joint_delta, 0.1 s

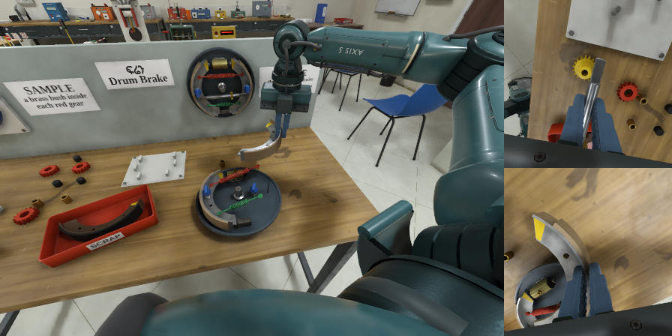R joints 117 60 -109 100 -77 92 -104, 455 -320 157, 1 -1 -100, -62 -79 0, 6. L joints 103 51 -97 68 96 -97 -91, 544 392 153, 0 0 -100, 96 -30 0, 10. Torso joints 302. Base. Head -29 43. Camera 102 -40 436, 65 -35 -68, -48 -88 0

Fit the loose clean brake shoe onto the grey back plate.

R502524511549498507436494 L500500500501500500500490 E501500
